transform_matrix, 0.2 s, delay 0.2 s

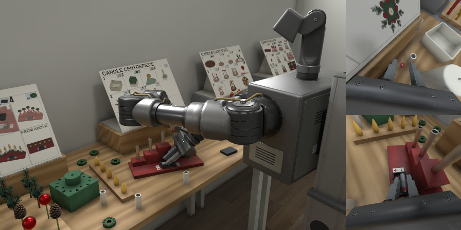R 464 237 821, 40 62 -68, 92 -29 28, 20. L 674 55 856, 40 -58 -71, -83 -56 0, 34. Base. Camera -416 854 1432, 75 -55 -36, -60 -80 -2
right matrix: 0.027 0.917 0.399 0.464 0.733 -0.289 0.616 0.237 0.680 0.276 -0.680 0.821; gripper: 0.020
left matrix: 0.399 -0.825 0.399 0.674 -0.586 -0.565 -0.582 0.055 0.705 -0.002 -0.709 0.856; gripper: 0.034
base: 0.000 0.000 0.000

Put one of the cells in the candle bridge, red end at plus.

right matrix: 0.027 0.916 0.400 0.463 0.735 -0.290 0.614 0.237 0.678 0.277 -0.681 0.843
left matrix: 0.400 -0.825 0.399 0.674 -0.586 -0.565 -0.582 0.055 0.705 -0.001 -0.709 0.838
